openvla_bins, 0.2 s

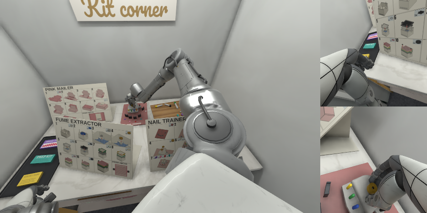R -235 -12 914, 1 74 67, -63 -51 58, 31, tips 15 27 134, 26 74 135, 7 75 135, -11 44 71. L -412 356 393, 0 75 66, 79 40 -46, 104, tips 9 10 133, 25 -112 135, 6 -113 135, -11 -113 131. Base. Head -53 41. Camera 660, 0 -75 -66

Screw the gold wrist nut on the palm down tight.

128 128 128 128 68 74 76 128 128 128 128 128 128 128 128 128 128 128 128 128 128 128 128 128 128 255 128 128 128 128 128 128 128 128 128 128 128 128 128 128 128 128 128
